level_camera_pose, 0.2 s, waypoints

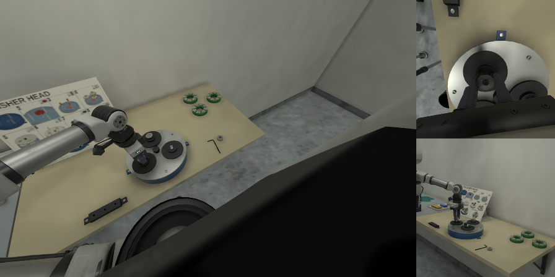R -274 497 285, 0 100 1, -74 0 67, 30. Base. Camera 602, 0 79 61, 100 0 0
R431624321500600501426500567030 B500500500

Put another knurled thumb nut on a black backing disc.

R431626321500600501426500567000
